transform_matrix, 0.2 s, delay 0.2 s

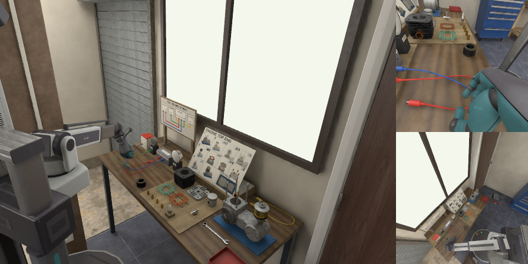R 643 31 831, 41 -28 -87, -79 -59 -18, 6, tips 18 30 104, 18 66 105, 6 36 87, -9 32 78, -18 32 70. Base. Camera -615 -978 1729, 84 35 -40, 40 -92 4
matrix: 0.463 -0.787 0.408 0.643 -0.758 -0.590 -0.278 0.031 0.459 -0.181 -0.870 0.831; gripper: 0.006; thumb: 0.018 0.030 0.104; index: 0.018 0.066 0.105; middle: 0.006 0.036 0.087; ring: -0.009 0.032 0.078; little: -0.018 0.032 0.070
base: 0.000 0.000 0.000

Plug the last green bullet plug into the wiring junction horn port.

matrix: 0.317 -0.913 0.256 0.607 -0.806 -0.402 -0.435 0.114 0.500 -0.068 -0.863 0.810; gripper: 0.005; ring: -0.009 0.031 0.078
